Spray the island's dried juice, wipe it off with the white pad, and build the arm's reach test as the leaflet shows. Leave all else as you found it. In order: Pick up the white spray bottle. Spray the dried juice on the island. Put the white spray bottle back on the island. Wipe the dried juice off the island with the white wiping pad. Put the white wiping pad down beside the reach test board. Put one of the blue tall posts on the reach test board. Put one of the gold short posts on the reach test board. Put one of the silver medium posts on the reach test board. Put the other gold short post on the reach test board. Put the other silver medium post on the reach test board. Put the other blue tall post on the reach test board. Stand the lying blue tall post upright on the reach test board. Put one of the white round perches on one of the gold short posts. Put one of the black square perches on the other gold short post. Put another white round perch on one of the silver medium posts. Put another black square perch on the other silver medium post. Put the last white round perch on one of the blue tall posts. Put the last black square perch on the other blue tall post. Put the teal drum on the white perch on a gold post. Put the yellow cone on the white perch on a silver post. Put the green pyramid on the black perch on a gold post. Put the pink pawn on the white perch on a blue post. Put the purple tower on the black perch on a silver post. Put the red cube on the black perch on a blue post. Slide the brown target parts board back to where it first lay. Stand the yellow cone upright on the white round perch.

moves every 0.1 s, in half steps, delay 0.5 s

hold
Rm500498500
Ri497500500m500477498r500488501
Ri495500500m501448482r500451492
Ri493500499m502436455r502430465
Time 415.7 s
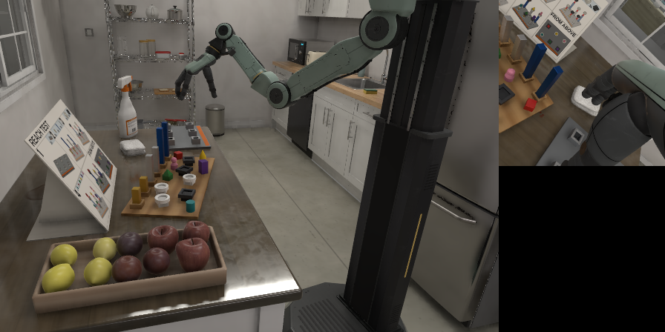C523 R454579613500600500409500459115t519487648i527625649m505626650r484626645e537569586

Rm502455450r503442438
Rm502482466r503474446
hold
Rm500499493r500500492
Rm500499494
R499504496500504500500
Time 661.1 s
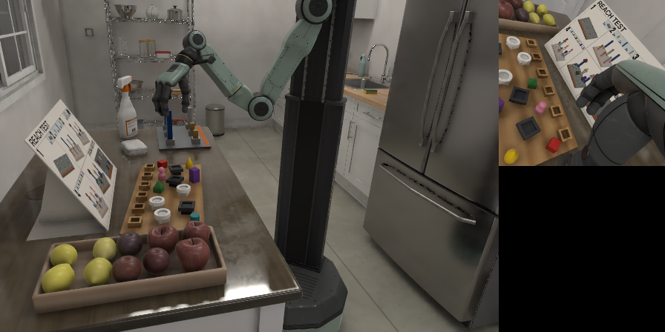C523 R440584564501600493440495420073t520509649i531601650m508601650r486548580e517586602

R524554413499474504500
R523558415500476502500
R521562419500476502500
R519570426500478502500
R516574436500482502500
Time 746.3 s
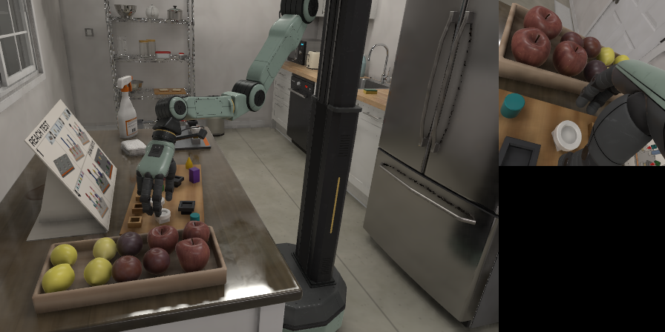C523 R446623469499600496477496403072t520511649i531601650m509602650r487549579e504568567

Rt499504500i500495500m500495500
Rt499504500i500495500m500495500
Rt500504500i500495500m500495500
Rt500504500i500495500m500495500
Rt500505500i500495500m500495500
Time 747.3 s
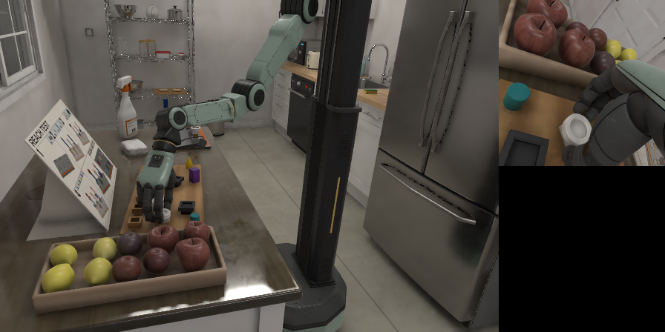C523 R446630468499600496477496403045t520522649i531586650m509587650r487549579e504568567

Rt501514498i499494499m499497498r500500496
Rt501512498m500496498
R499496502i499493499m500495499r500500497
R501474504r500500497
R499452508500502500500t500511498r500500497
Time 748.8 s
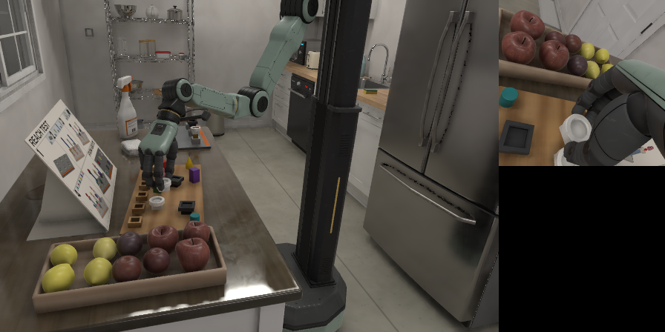C523 R445610483498600495465495406035t519527649i531582650m508581650r486550569e508576577

R483468604503528499500
R483470604503528499500
R483472606503530499500
R483474606503530499500
R483474606503530499500
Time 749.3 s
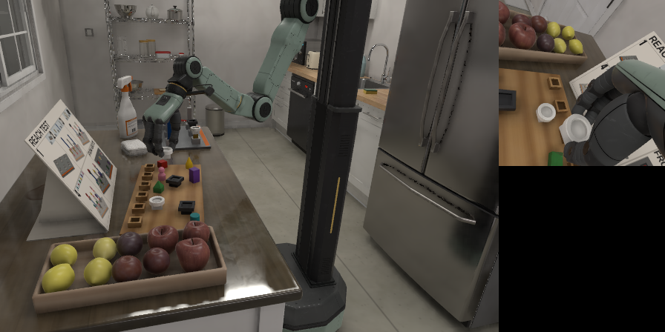C523 R441597510497600496444495417035t519527649i531582650m508581650r486551567e512584589

R482478608503532499500
R480480607503532499500
R480482607503532499500
R478484608503534499500
R478486608503534499500
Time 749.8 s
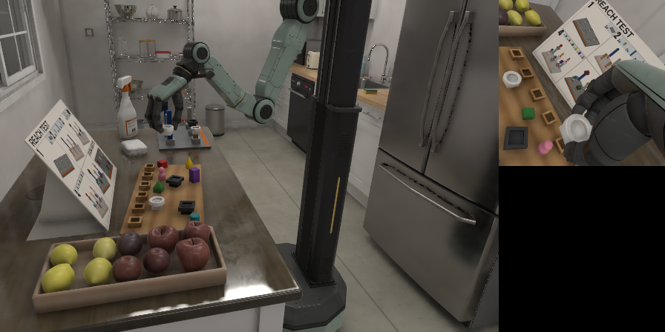C523 R437589540496600496423495436035t519527649i531582650m508581650r486551567e515588600

R478488608503534499500
R478492608503534499500
R478494608503536499500
R478496608502536501500
R477498610502538501500
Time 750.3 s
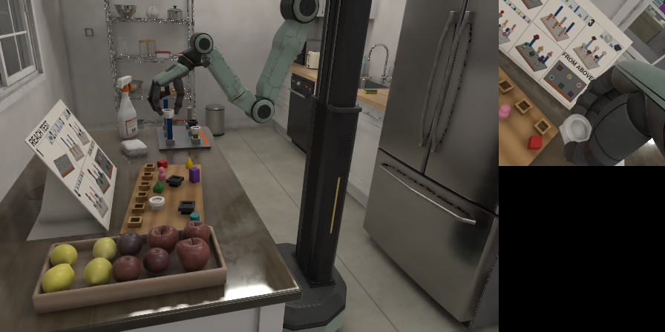C523 R432583570496600497407495463035t519527649i531582650m508581650r486551567e516590608

R477502610503538499500
R476508608503538499500
R474512607502538501500
R474516607504538501500
R475526605504538499500
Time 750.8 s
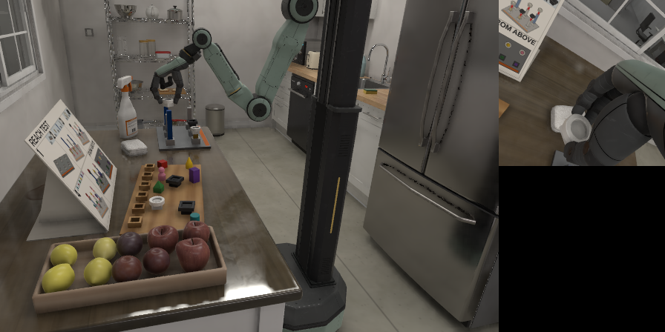C523 R427581600496600499400496495035t519527649i531582650m508581650r486551567e514590615

R474538599502536501500
R477552585502532501500
R484562562502524501500
R491560533
R496546511504504501500
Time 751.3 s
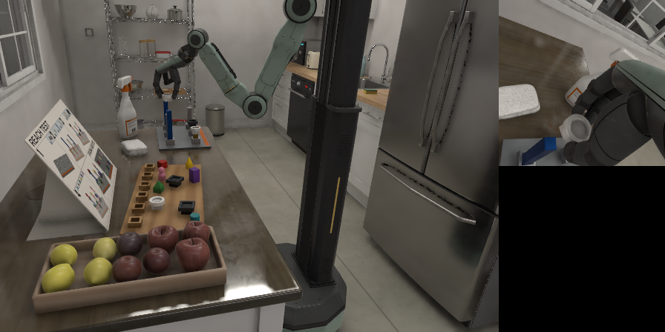C523 R420583630497600500405497531035t519527649i531582650m508581650r486551567e512589622

R499522502
hold
hold
hold
R500508500499498502500
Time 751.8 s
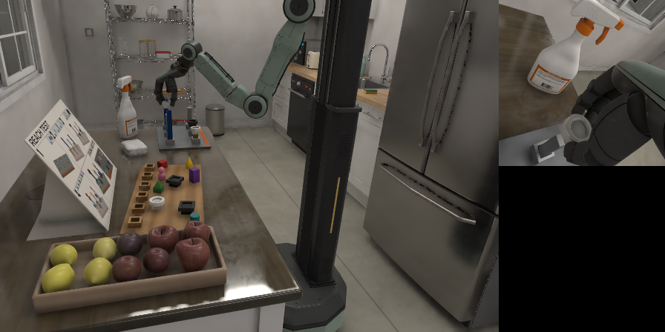C523 R416597650497600501415497553035t519527649i531582650m508581650r486551567e515590626

R502516501497498503500
R502518501497498501500
R501516498
R500514500
R500514500
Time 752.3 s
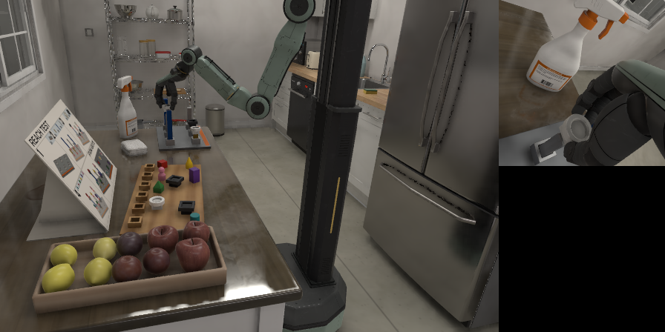C523 R416600650497600503416496554035t519527649i531582650m508581650r486551567e517591626

R500514500
R500514500
hold
hold
hold
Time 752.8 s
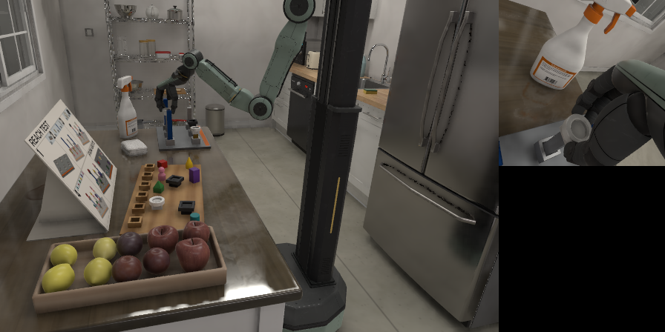C523 R416604650496600501415496553035t519527649i531582650m508581650r486551567e519591626

hold
hold
R503500499
hold
hold
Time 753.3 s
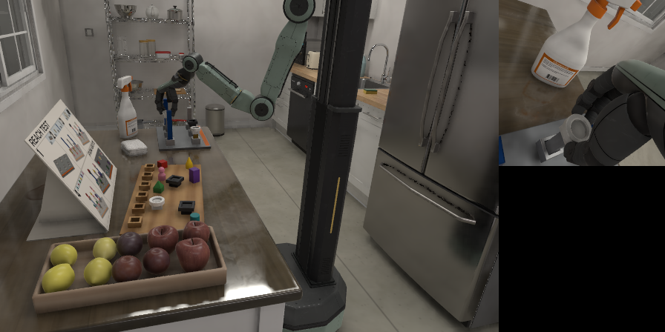C523 R416607650496600501415496553035t519527649i531582650m508581650r486551567e521592625

hold
R500502500t501508499i499496499m500496499
Rt500499500i500499500m500499500
Ri500501500m500501500
hold
Rt500500499i500501500m500502500
R500496500t500499500i500501500
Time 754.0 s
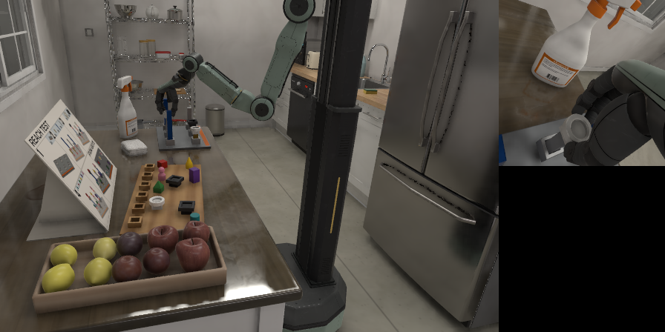C523 R416607650496600501415496553035t519527649i531582650m508581650r486551567e521592625

R500476500t500495500i500506500m500506500r500500501
R501454498t500493500i500510499m500510499r500498506
R502442488500498500500t500492500i500511500m500511500r500497508
R507438473500496500500t501491500i500510500m500511500r500498508
R516446444501490498500t501491500i500509500m500510500r500500506
R523456417501486498500t500494500
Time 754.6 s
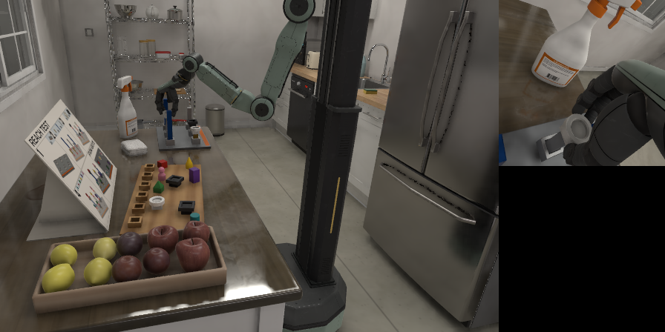C523 R416607650496600501415496553040t519524649i531584650m508583650r486551567e521592625

R525468403500486500500t500498500m500503500r500500502
R526478399500486500500r500500501
R527484397499484497500r500500501
R529490398499484497500
R529494396499484497500
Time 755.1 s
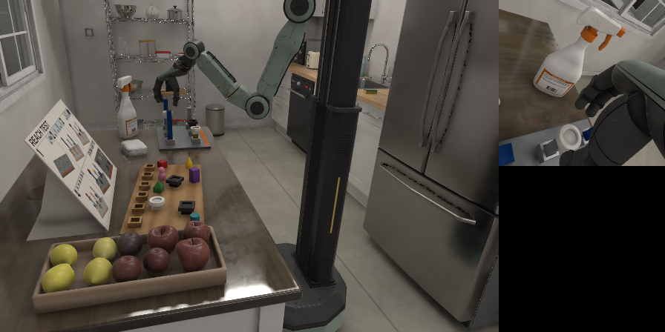C523 R418592643496600501413495549067t519512649i531599650m508599650r487548577e515590624

R529498396498486499500
R529500396498486499500
R527502397499486497500
R527504397499488497500
R529506398498488499500
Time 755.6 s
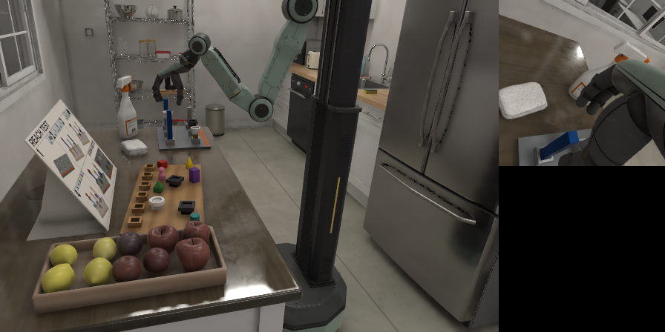C523 R425586615495600502407495536072t519510649i531602650m508602650r487549580e518591616

R529508398500488500500
R529510398500488500500
R529512398498488499500
R526514399498490499500
R526514399498490499500
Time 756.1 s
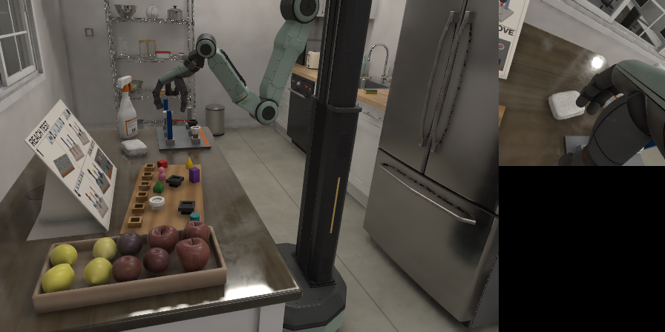C523 R433586586496600501403496524072t519510649i531602650m508602650r487549580e520591608

R528516400498490499500
R528518400498490499500
R528520400498490499500
R527522402498492499500
R527524402498494499500
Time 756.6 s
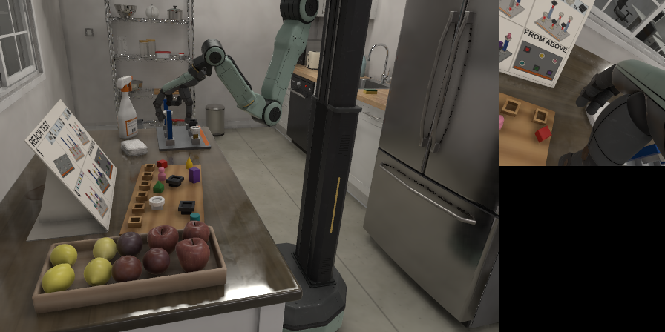C523 R441589558495600501401495514072t519510649i531602650m508602650r487549580e523590599

R527528404498494499500
R527530404498492499500
R527532404498492499500
R526536405498494499500
R526542407498496499500
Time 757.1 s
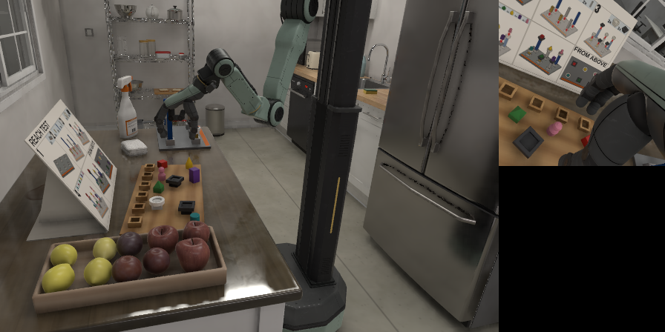C523 R448594529496600501400496505072t519510649i531602650m508602650r487549580e524587588

R523548409498496499500
R522558419497496501500
R520564433497496501500
R511560459
R504548482
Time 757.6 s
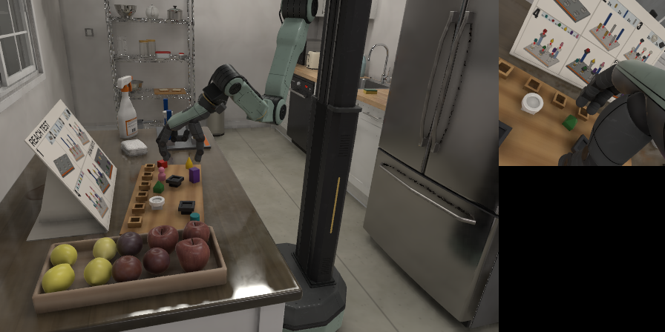C523 R456603502496600501400496499072t519510649i531602650m508602650r487549580e525582575

R499528497
hold
hold
hold
R500502500
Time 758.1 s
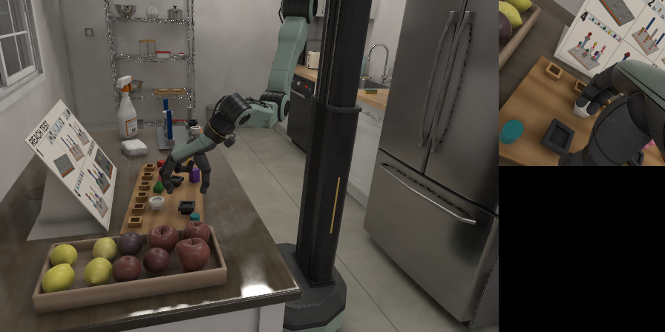C523 R461619482496600501400496496072t519510649i531602650m508602650r487549580e526576565

hold
R498508499t500503500i500496500m500496500
R498520499t500505500i500495500m500495500
R498530499498502499500i500495500m500495500
R498532499t500504500i500495500m500495500
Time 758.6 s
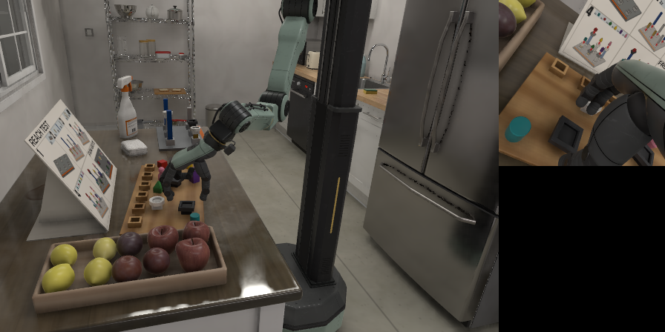C523 R461623481496600500400496496072t519510649i531602650m508602650r487549580e526577566

R500524500t500504500i500495500m500495500
R500510500t500504500i500495500m500495500
Rt500504500i500495500m500495500
Rt500504500i500495500m500495500
Rt500504500i500495500m500495500
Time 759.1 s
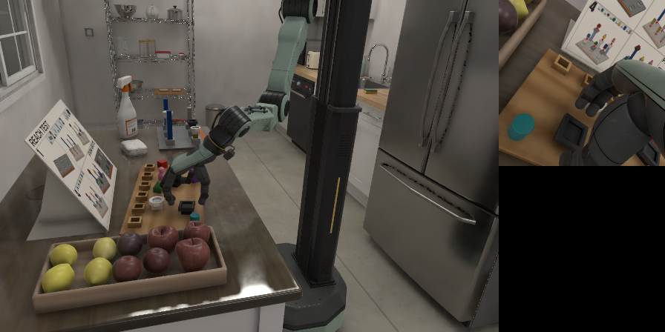C523 R461627481496600500400496497064t520514649i531597650m508597650r487549580e526577566

Rt500504500i500495500m500495500
Rt500504500i500495500m500495500
Rt500504500i500495500m500495500
Rt499500500i500498500m500498500
Rt500506499m500498499r500500499
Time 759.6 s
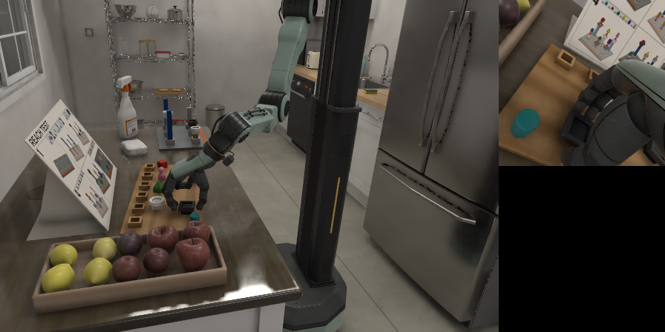C523 R461630481496600499400496497050t520520649i531589650m508589650r487549580e526577566

Rt501512498i499497499m500496498r500500496
Rt501516497i499494498m500494497
Rr500500496
Ri499492499m500492498r500500497
Rr500500497
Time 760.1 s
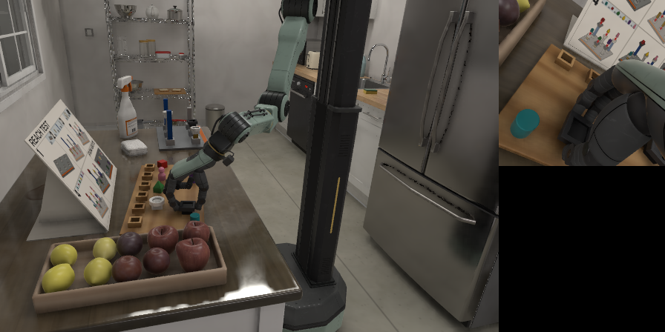C523 R461630481496600499400496497041t520523649i531583650m508583650r487549580e526577566

R499486502r500501497
R499464502
R496444513t501515497r500501497
R489432534
R484432558r500501497
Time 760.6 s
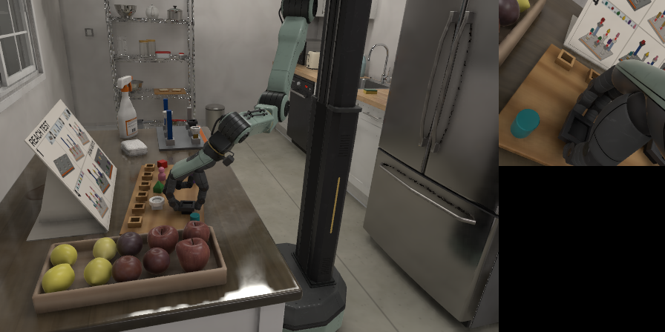C523 R461630481496600499400496497039t520525648i531583650m508583649r487549574e526577566

R479438577502502501500
R477448591
R476458595501504498500r500501499
R477464598501506498500
R476466600502506501500
